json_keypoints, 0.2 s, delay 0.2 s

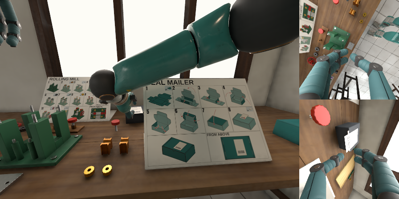R 647 44 133, 84 -16 -52, 54 5 84, 24, tips 0 -21 145, 12 20 146, -12 20 146. L 462 299 360, 3 1 -100, -92 -39 -3, 4, tips 0 11 146, 12 -10 147, -12 -10 146. Base. Head -4 14. Camera 201 -6 281, 97 -7 -24, -7 -100 0
{"right": {"points": [546.2, 63.6, 196.2, 634.8, 43.1, 114.8, 658.4, 45.3, 151.7], "thumb": [0.0, -21.2, 145.2], "index": [11.5, 19.7, 146.4], "middle": [-11.5, 20.0, 146.4]}, "left": {"points": [458.7, 297.3, 480.1, 451.5, 294.3, 359.8, 473.4, 303.6, 360.6], "thumb": [0.0, 10.9, 145.5], "index": [11.5, -10.4, 147.0], "middle": [-11.5, -9.7, 146.5]}, "base": [0.0, 0.0, 0.000], "head": [-0.068, 0.245]}

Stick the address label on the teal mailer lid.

{"right": {"points": [548.2, 63.4, 191.2, 636.6, 42.9, 109.5, 660.5, 45.2, 147.0], "thumb": [0.0, -21.5, 145.3], "index": [11.5, 19.8, 146.3], "middle": [-11.5, 20.2, 146.3]}, "left": {"points": [458.5, 297.3, 480.9, 451.4, 294.3, 360.6, 473.3, 303.6, 361.4], "thumb": [0.0, 11.6, 145.5], "index": [11.5, -10.3, 147.1], "middle": [-11.5, -9.6, 146.5]}, "base": [0.1, -0.1, 0.000]}
